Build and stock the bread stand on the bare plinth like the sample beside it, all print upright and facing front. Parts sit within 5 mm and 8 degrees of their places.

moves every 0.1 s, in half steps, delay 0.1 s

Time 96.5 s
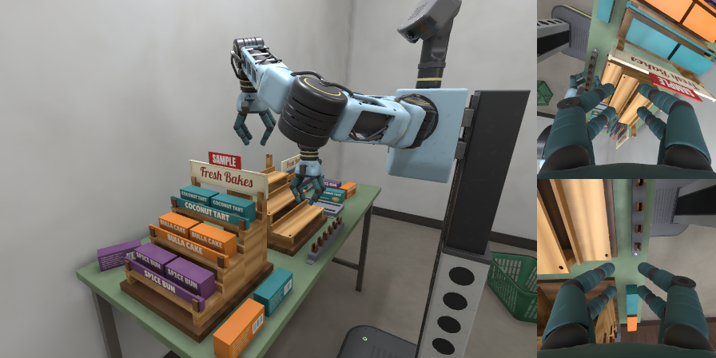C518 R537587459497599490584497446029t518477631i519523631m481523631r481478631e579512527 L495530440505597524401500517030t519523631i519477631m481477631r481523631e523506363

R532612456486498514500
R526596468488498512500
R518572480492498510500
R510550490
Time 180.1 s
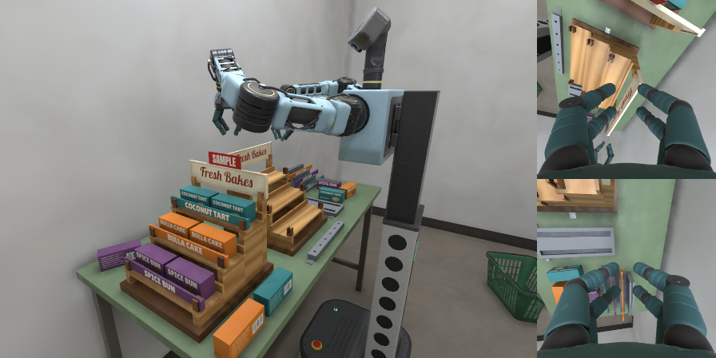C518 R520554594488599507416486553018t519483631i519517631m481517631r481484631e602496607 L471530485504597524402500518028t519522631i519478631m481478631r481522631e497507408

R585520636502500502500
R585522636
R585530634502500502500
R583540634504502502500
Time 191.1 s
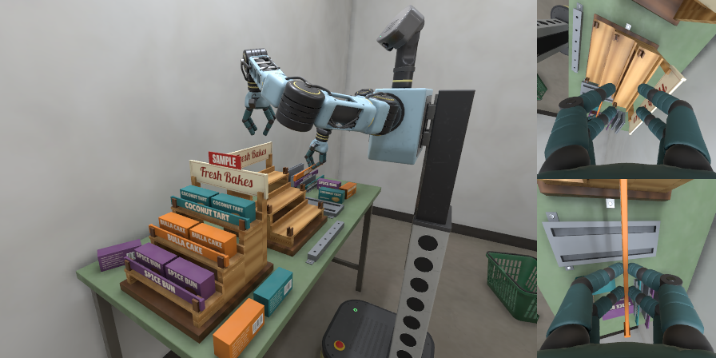C518 R556585568478596515419474552000t519491630i519507629m481508629r481491629e623508607 L496530484504597524402500518028t519522631i519478631m481478631r481522631e522506407

R435490356502498506500e368504421
R433490356502498506500e374506407
R431490356502498506500e386506399
R431494356500500508500
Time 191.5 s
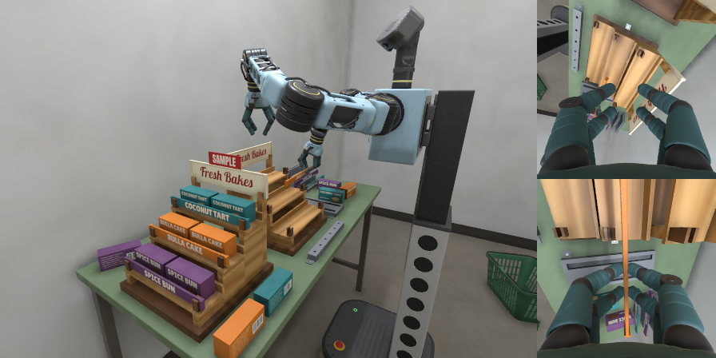C518 R545583545476596517419471551000t519491630i519507629m481508629r481491629e601508595 L496530484504597524402500518028t519522631i519478631m481478631r481522631e522506407

R433498360500500508500
R437508374
R446520392502500506500
R462532422
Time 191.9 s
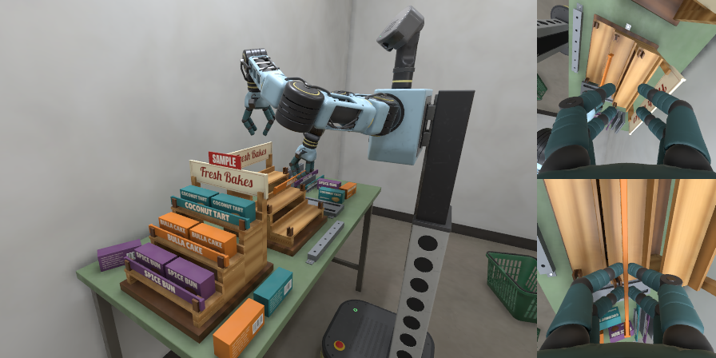C518 R534583522474595518420468551000t519491630i519507629m481508629r481491629e585511577 L496530484504597524402500518028t519522631i519478631m481478631r481522631e522507407

R476536450e476520444
R488528476
hold
hold
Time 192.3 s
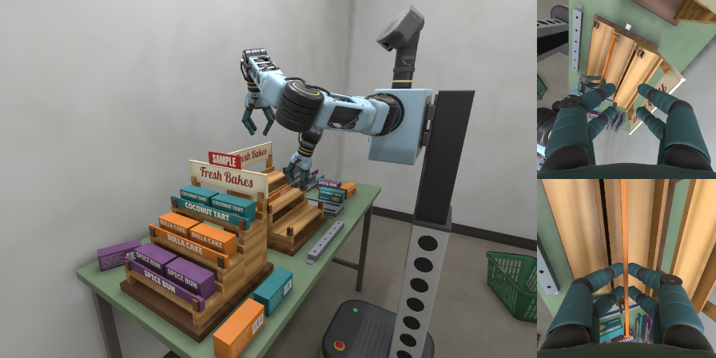C518 R529588511472594519421466551000t519491630i519507629m481508629r481491629e579514565 L496530484504597524402500518028t519522631i519478631m481478631r481522631e522506407

hold
hold
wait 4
R504498504
hold
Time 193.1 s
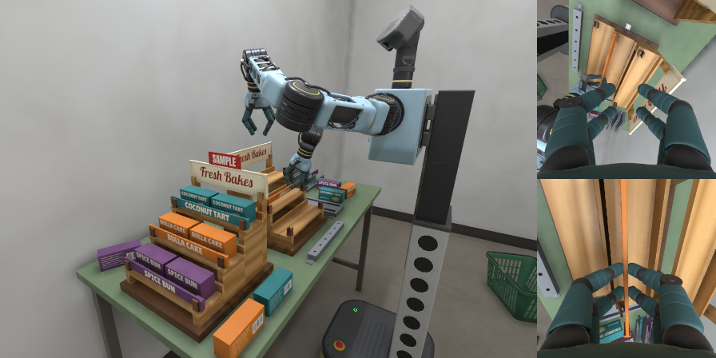C518 R528589511472594519421466551000t519491630i519507629m481508629r481491629e579515565 L496530484504597524402500518028t519522631i519478631m481478631r481522631e522506407

hold
hold
hold
R504502502502500506500
R504506502506500512500
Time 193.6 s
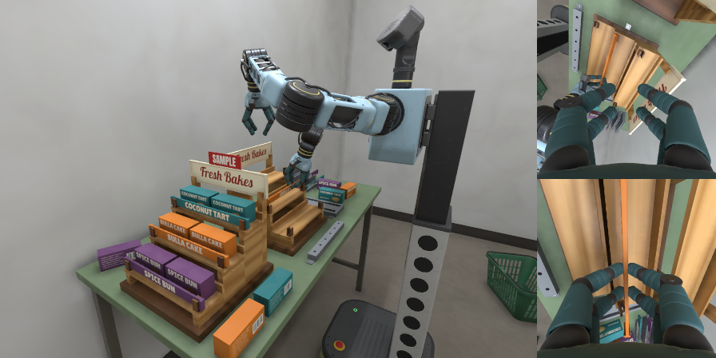C518 R528589511472594519421466551000t519491630i519507629m481508629r481491629e579515565 L496530484504597524402500518028t519522631i519478631m481478631r481522631e522506407

R504510502508500516500
R504510500
R504510500
R504510500
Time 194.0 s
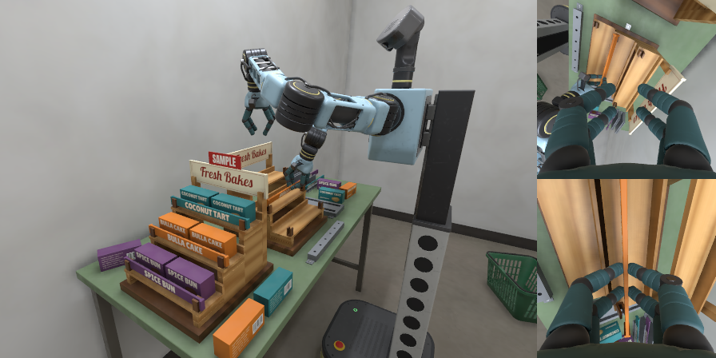C518 R528590511466591522423459550000t519491630i519507629m481508629r481491629e579515564 L496530484504597524402500518028t519522631i519478631m481478631r481522631e522506407

R504510500
R506506498t500513494m500482491
R510504496
R510502496
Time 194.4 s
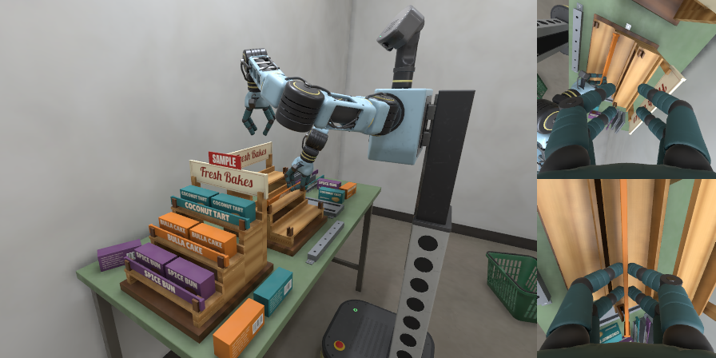C518 R529591511465591522424458550000t519491630i519507629m481507629r481491629e579515564 L496530484504597524402500518028t519522631i519478631m481478631r481522631e522506407

R508502498498500496500
R504498500494500490500
R502498502490500484500
R498496504488500480500
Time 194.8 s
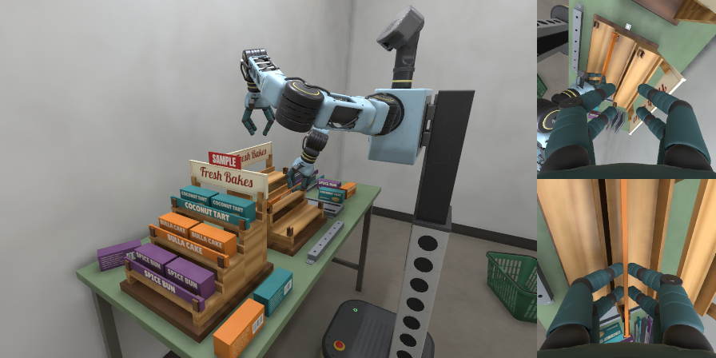C518 R529592511467592521423460550000t519491630i519507629m481507629r481491630e579516564 L496530484504597524402500518028t519522631i519478631m481478631r481522631e522506407

R498498504486500480500
R496498504486500480500
R496498504486500480500
R496498506486500480500
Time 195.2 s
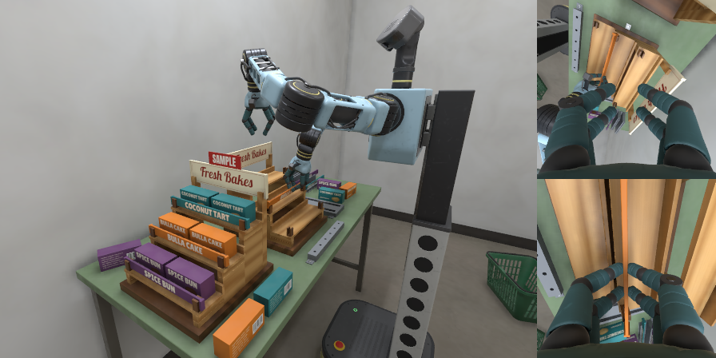C518 R529592511477596515419473552000t519491630i519507629m481507629r481491630e580518566 L496530484504597524402500518028t519522631i519478631m481478631r481522631e522506407

R496500506486500480500
R496504506488500482500
R496508506488500484500
R498512504
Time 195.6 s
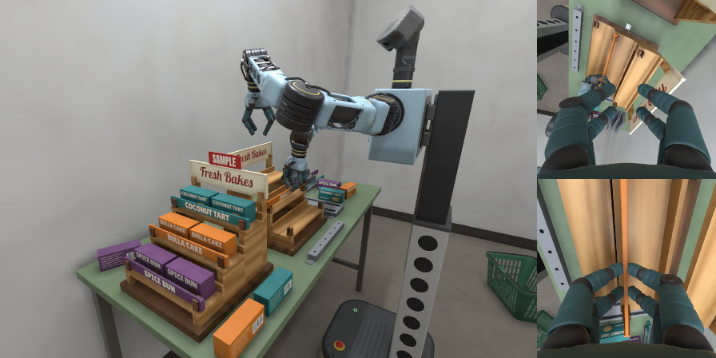C518 R528592512488599507417486554000t519491630i519507629m481507629r481491630e580520567 L496530484504597524402500518028t519522631i519478631m481478631r481522631e522506407

R498512502496500494500
R500512502e496502490
R500512502
R502514502
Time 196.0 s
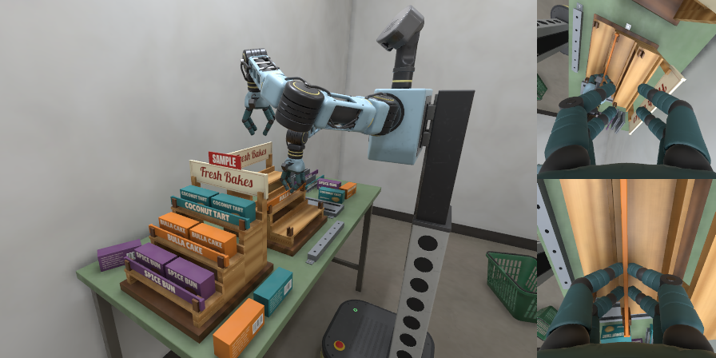C518 R527594512493600504416492554000t519491630i519507629m481507629r481491630e580522566 L496530484504597524402500518028t519522631i519478631m481478631r481522631e522506407

R502514502
hold
hold
hold
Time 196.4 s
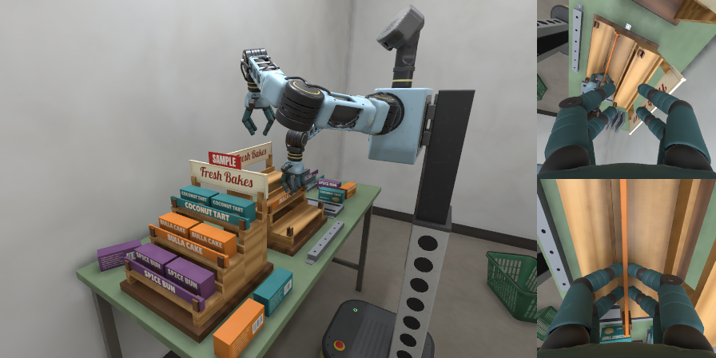C518 R527597512493600504416492554000t519491630i519507629m481507629r481491630e580522566 L496530484504597524402500518028t519522631i519478631m481478631r481522631e522506407

Rt500512494i500482490m500483492r500520490
Rt500506498i500491496m500492497r500510496
Rt500499500i500501500m500501500r500499500
Rt500498500i500502500m500502500r500498500
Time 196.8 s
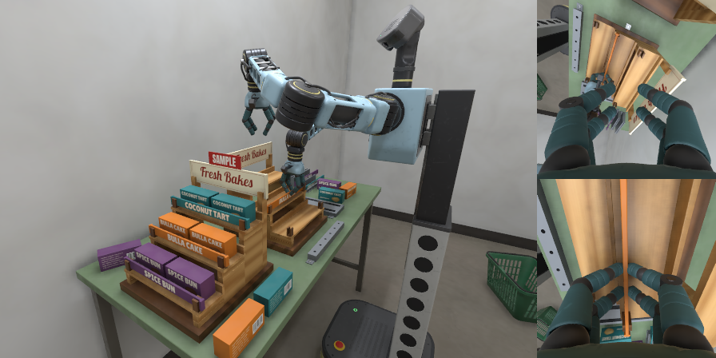C518 R527597512493600504416492554001t519490630i519507629m481508630r481491630e580523566 L496530484504597524402500518028t519522631i519478631m481478631r481522631e522506407

Rt500497500i500503500m500503500r500497500
hold
Rt500498500
Ri500503500m500503500r500498500
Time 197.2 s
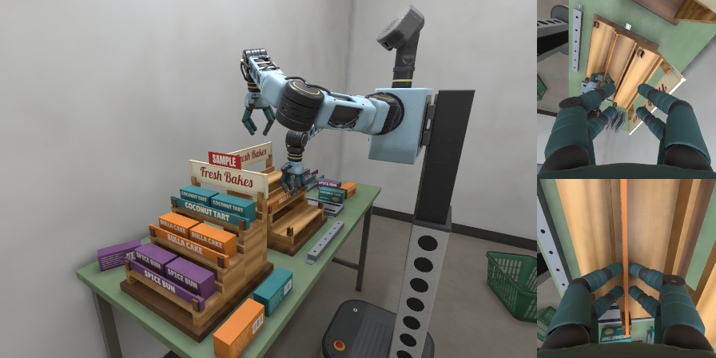C518 R527597512493600504416492554007t519487630i519510629m481511630r481488630e580523566 L496530484504597524402500518028t519522631i519478631m481478631r481522631e522506407

Rt500498501i500504501m500504501r500498501
R502488500t500498501i500504501m500504501r500497501
R502472500t500497501i500504501m500504501r500497501
R506456508i500503501
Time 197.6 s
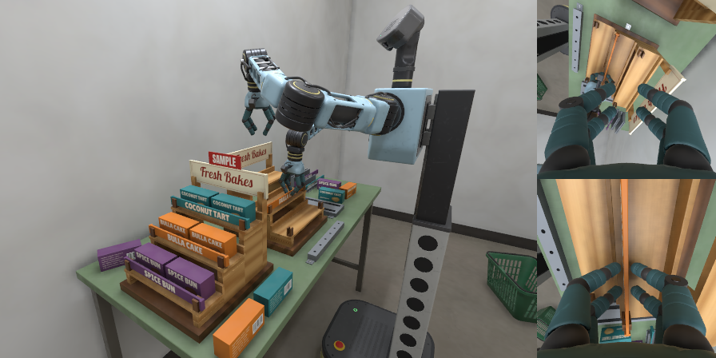C518 R527596512493600504416492554012t519485631i519514630m481514631r481486631e580522566 L496530484504597524402500518028t519522631i519478631m481478631r481522631e522506407

R514446518
R528448546502500502500
R544458574
R558474606502500502500e554472600
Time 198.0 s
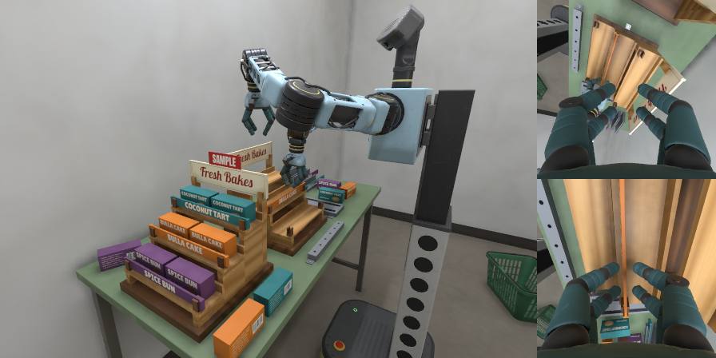C518 R529588516492600504416491554016t519484631i519516631m481516631r481484631e581519570 L496530484504597524402500518028t519522631i519478631m481478631r481522631e522506407

R569490630502500502500e575474614
R575502644502500502500
R575512650502500502500
R569518652
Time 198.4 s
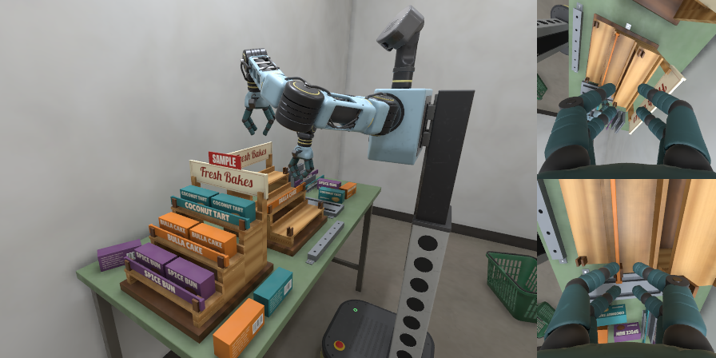C518 R539586537490599505417489554016t519483631i519516631m481516631r481484631e592515587 L496530484504597524402500518028t519522631i519478631m481478631r481522631e522506407

R561524654502500500500
R553526658504500500500e610500570
R545526662504500502500e606500556
R537524662e600500544
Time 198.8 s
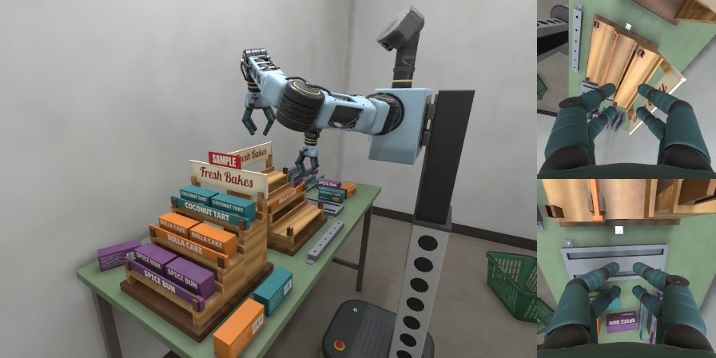C518 R549590565489599506417487554016t519483631i519516631m481516631r481484631e615515605 L496530484504597524402500518028t519522631i519478631m481478631r481522631e522506407

R533524662e592502534
R533522664504500502500
R533518664
R535518664504500504500
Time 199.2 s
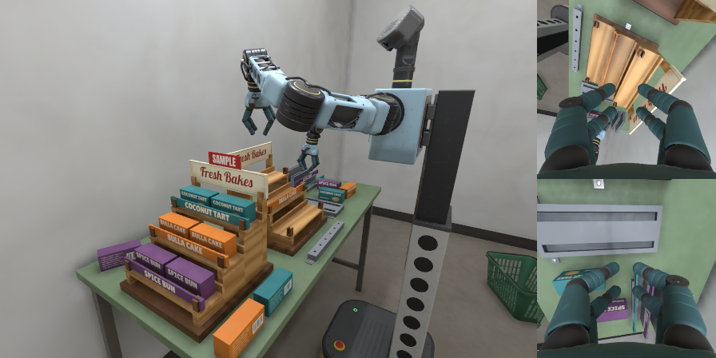C518 R553594588488599507417486554016t519483631i519516631m481516631r481484631e627515609 L496530484504597524402500518028t519522631i519478631m481478631r481522631e522506407

R537518662
R539518662504500504500e548506506
R539518662e532504504
R539522660
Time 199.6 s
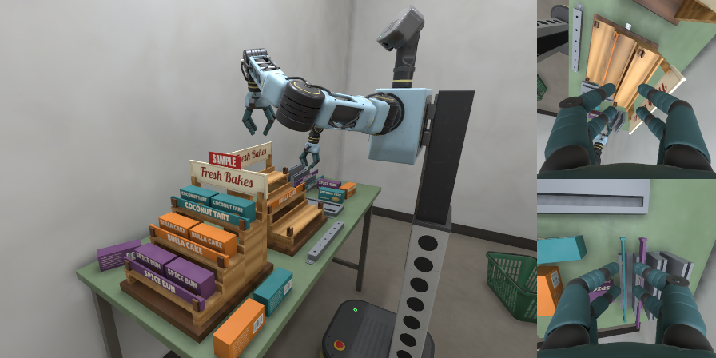C518 R558597615486599508417484553016t519483631i519516631m481516631r481484631e638517611 L496530484504597524402500518028t519522631i519478631m481478631r481522631e522506407

R539526658504500504500
R537530642
R533536624
R524538592504500502500
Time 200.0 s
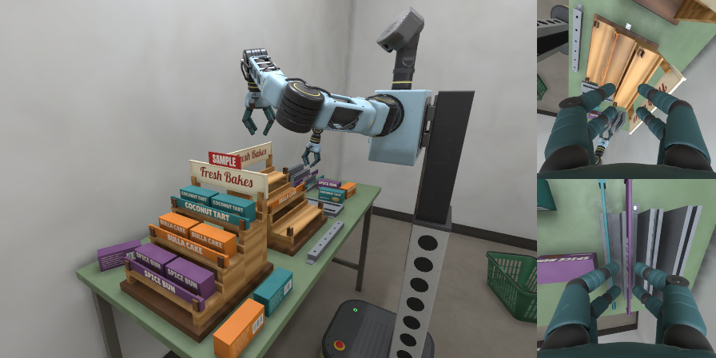C518 R564602640485598509417482553016t519483631i519516631m481516631r481484631e640519611 L496530484504597524402500518028t519522631i519478631m481478631r481522631e522507407

R516536558
R508528528
R504518510
hold
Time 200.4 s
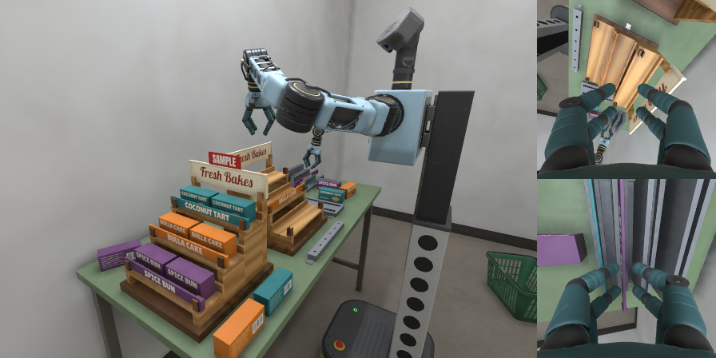C518 R567607650484598510417481553016t519483631i519516631m481516631r481484631e638523610 L496530485504597524402500518028t519522631i519478631m481478631r481522631e522507407

hold
hold
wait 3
R500498496
hold
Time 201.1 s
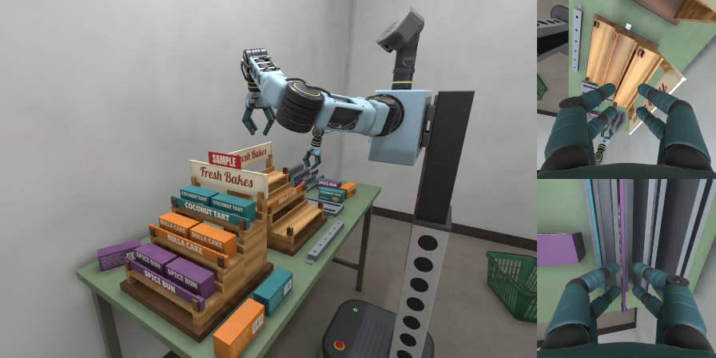C518 R567608650484598510417481553016t519483631i519516631m481516631r481484631e637523610 L496530484504597524402500518028t519522631i519478631m481478631r481522631e522507407

R500498496
hold
hold
R502502498
R500514498
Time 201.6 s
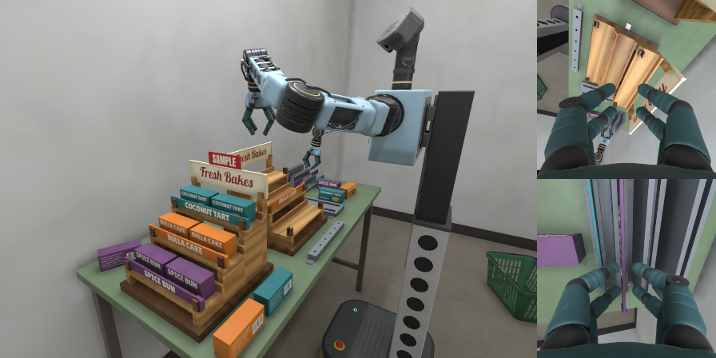C518 R567608650484598510417481553016t519483631i519516631m481516631r481484631e637523610 L496530484504597524402500518028t519522631i519478631m481478631r481522631e522507407

R500528498
R498546500
R498556500t500501500r500501500
R498556500t500505498i500493498m500494498r500507498
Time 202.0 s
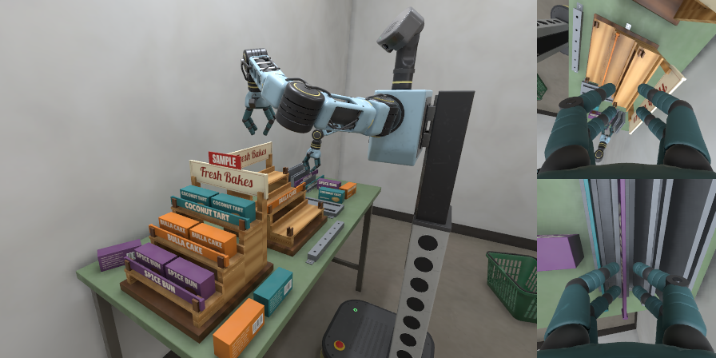C518 R566614650484598510417481553016t519484631i519516631m481516631r481484631e635526610 L496530484504597524402500518028t519522631i519478631m481478631r481522631e522507407

R500546498t500503500i500498500m500497500r500502500
R500528498t500506498i500491497m500491497r500508497
Rt500499501i500501501m500501501r500499501
Rt500499501m500501501
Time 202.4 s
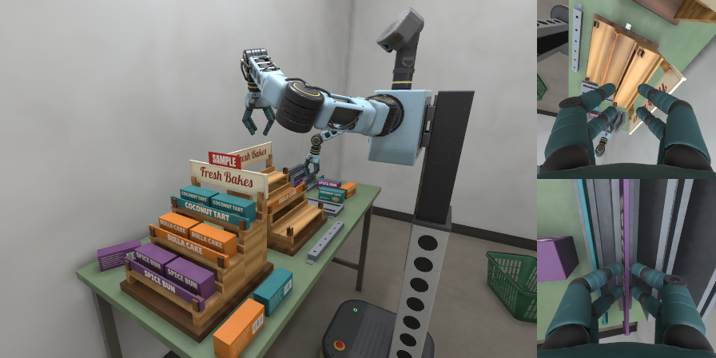C518 R566621650484598510417481553006t519489630i519510630m481511629r481489630e632530609 L496530484504597524402500518028t519522631i519478631m481478631r481522631e522507407

Rt500503501i500499501m500499501
Ri500497501m500497501
Rt500505500i500496500m500496500
Rt500503500i500496500m500496500
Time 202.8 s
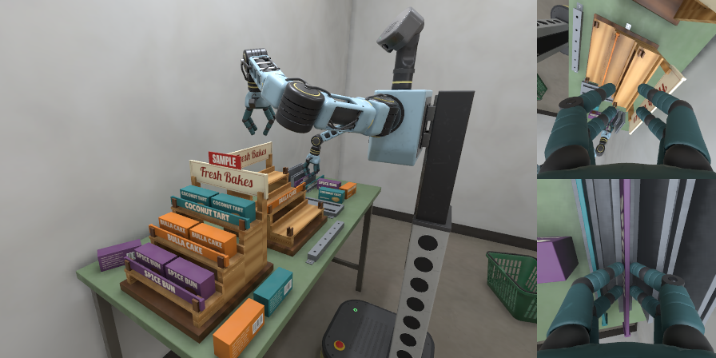C518 R566621650484598510417481553004t519490631i519511631m481511631r481487631e632530608 L496530484504597524402500518028t519522631i519478631m481478631r481522631e522507407

Rt500503498i500496498m500496498r500504498
Rt500509495i500487494m500488494r500514494
Rt500515492i500480489m500480489r500522490
Rt500516492i500478488m500479488r500521489
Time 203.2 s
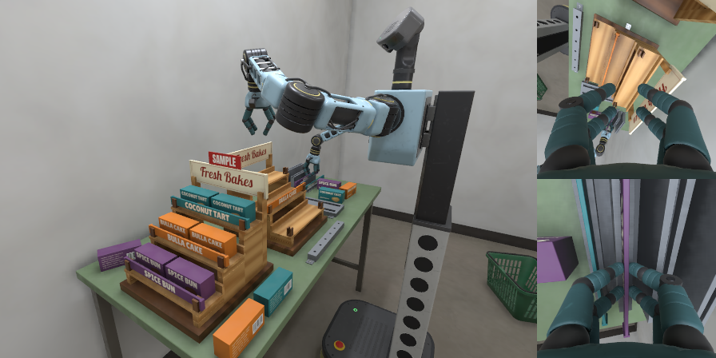C518 R566621650484598510417481553001t519491631i519508630m481508630r481490630e632530608 L496530484504597524402500518028t519522631i519478631m481478631r481522631e522507407

Rr500519490
hold
hold
R502482500
R502466498
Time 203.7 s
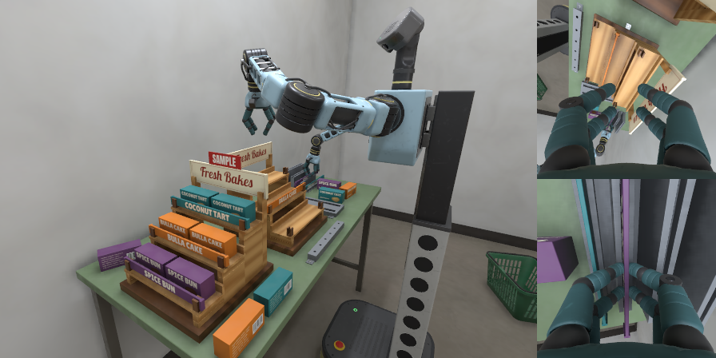C518 R566621650484598510417481553000t519492630i519508630m481508630r481491629e632530608 L496530484504597524402500518028t519522631i519478631m481478631r481522631e522507407

R502452494
R500448484
R498444464500500502500
R494440438e536464508
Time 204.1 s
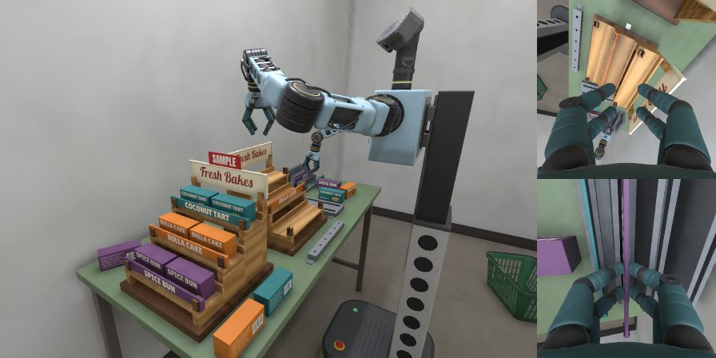C518 R566615649484598510417481553000t519492630i519508630m481508630r481491629e635527610 L496530484504597524402500518028t519522631i519478631m481478631r481522631e522507407

R492434410e536460508
R489426386500500502500e538458506
R489424368
R489424358500500502500
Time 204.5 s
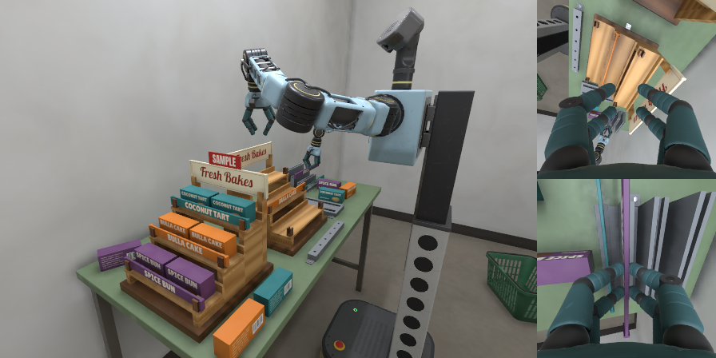C518 R564604637483598511417480553000t519492630i519508630m481508630r481491629e642520611 L496530485504597524402500518028t519522631i519478631m481478631r481522631e522507407

R489428352
R487432348500500502500
R489440344500500502500
R489450342500500502500e466480498
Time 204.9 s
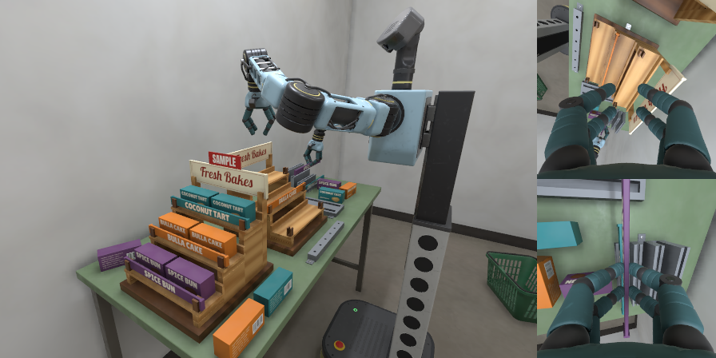C518 R562591611481598512418478553000t519492630i519508630m481508630r481491629e645516611 L496530484504597524402500518028t519522631i519478631m481478631r481522631e522507407

R491460340500500502500
R491470338502500502500
R491478334
R489486334
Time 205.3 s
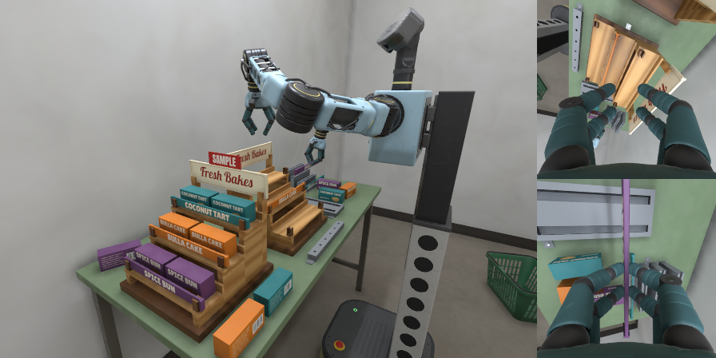C518 R560585589480597513418476552000t519492630i519508630m481508630r481491629e639513611 L496530484504597524402500518028t519522631i519478631m481478631r481522631e522507407

R489492334500500502500e386496475
R487498334e372496461
R485500334500498504500
R483502334
